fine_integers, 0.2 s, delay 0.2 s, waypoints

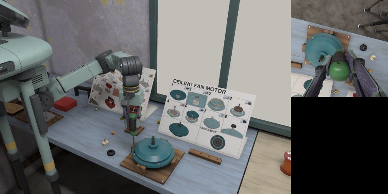R 312 -460 1002, 0 0 -100, -23 97 0, 31. Base. Camera -385 -944 1569, 76 46 -47, 51 -86 -2
31202,-45976,100201,3625,-31189,33,3074,0,0,0

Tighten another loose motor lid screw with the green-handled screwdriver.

31198,-45923,100118,-10692,-29544,-2,2192,-10,38,4
